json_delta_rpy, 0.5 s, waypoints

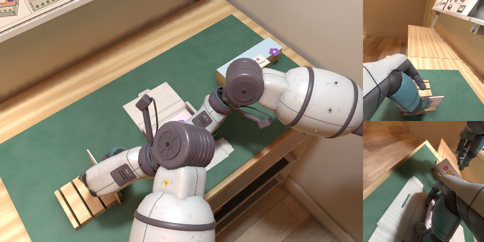R 619 -61 819, 26 2 -97, 3 100 3, 35, tips 21 20 139, 23 97 142, 9 54 93. L 656 163 933, 64 4 -76, 10 -99 3, 8, tips 22 -38 153, 23 -78 154, 9 -54 92. Base. Camera 301 190 1579, 44 -31 -84, -61 -79 -2

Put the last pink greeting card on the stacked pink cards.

{"right": {"position": {"x": -0.2, "y": -0.3, "z": -6.7}, "rotation": {"roll": 0.0, "pitch": 0.2, "yaw": -0.1}, "grip": 0.31, "thumb": {"thumb_x": 0.8, "thumb_y": -1.1, "thumb_z": 1.7}, "index": {"index_x": -0.6, "index_y": 0.9, "index_z": 0.6}, "middle": {"middle_x": 0.0, "middle_y": 0.0, "middle_z": 0.1}}, "left": {"position": {"x": 4.5, "y": 3.4, "z": -12.2}, "rotation": {"roll": 0.6, "pitch": -0.1, "yaw": 1.1}, "grip": 0.06, "thumb": {"thumb_x": 0.0, "thumb_y": -1.3, "thumb_z": -0.4}, "index": {"index_x": 0.5, "index_y": 3.6, "index_z": 0.1}, "middle": {"middle_x": -0.2, "middle_y": -0.5, "middle_z": 0.3}}}
